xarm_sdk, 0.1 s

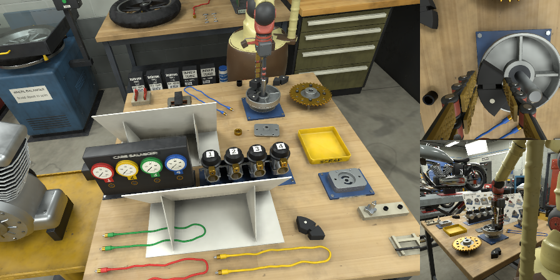R 487 131 134, 0 0 -100, 90 43 0, 40. Base. Camera 1583 341 810, -66 -30 -69, -35 93 -8
arm.set_servo_cartesian([487.1, 130.5, 134.0, 179.9, -0.2, 115.4])
arm.set_gripper_position(256)
base.move(0.0, 0.0, 0.0)

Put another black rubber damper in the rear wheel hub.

arm.set_servo_cartesian([488.5, 128.0, 133.4, 179.9, -0.2, 115.4])
arm.set_gripper_position(199)
